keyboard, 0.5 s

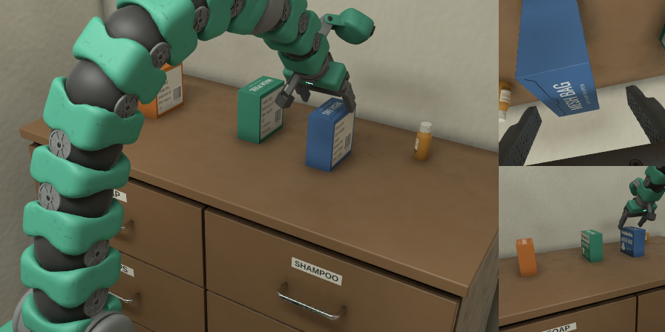R 162 500 1174, 35 76 54, -85 1 53, 90. Camera 1776, 1 49 87, 100 -1 0

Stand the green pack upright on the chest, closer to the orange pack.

> a88 r18 w48 k5 j4
